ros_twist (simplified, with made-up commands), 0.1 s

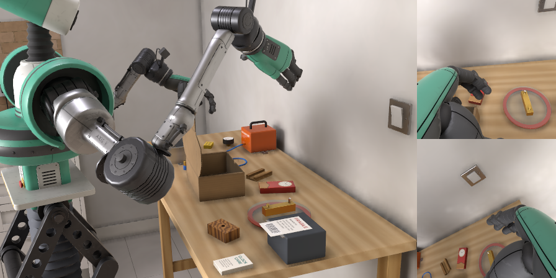R 439 -349 495, 36 82 -45, 77 -53 -35, 96, tips 15 -12 123, 21 106 124, 4 106 125, -13 107 122, -28 104 102. L 429 -10 322, 11 -50 -86, -99 -9 -7, 66, tips 15 -7 124, 24 -87 126, 6 -87 125, -10 -40 67, -21 -39 60. Base. Camera -198 -1260 659, 44 85 -29, 88 -47 -4

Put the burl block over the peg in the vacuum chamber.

right_twist: {linear: {x: 0.000, y: 0.000, z: 0.000}, angular: {x: 0.00, y: 0.00, z: 0.00}}
right_gripper: {position: 0.096}
right_thumb: {thumb_x: 0.000, thumb_y: 0.000, thumb_z: 0.000}
right_index: {index_x: 0.000, index_y: 0.000, index_z: 0.000}
right_middle: {middle_x: 0.000, middle_y: 0.000, middle_z: 0.000}
right_ring: {ring_x: 0.000, ring_y: 0.000, ring_z: 0.000}
right_little: {little_x: 0.000, little_y: 0.000, little_z: 0.000}
left_twist: {linear: {x: -0.027, y: -0.150, z: -0.178}, angular: {x: 0.51, y: 0.13, z: 0.12}}
left_gripper: {position: 0.066}
left_thumb: {thumb_x: 0.000, thumb_y: 0.000, thumb_z: 0.000}
left_index: {index_x: 0.000, index_y: 0.000, index_z: 0.000}
left_middle: {middle_x: 0.000, middle_y: 0.000, middle_z: 0.000}
left_ring: {ring_x: 0.000, ring_y: 0.000, ring_z: 0.000}
left_little: {little_x: 0.000, little_y: 0.000, little_z: 0.000}
cmd_vel: {linear: {x: 0.000, y: 0.000}, angular: {z: 0.00}}
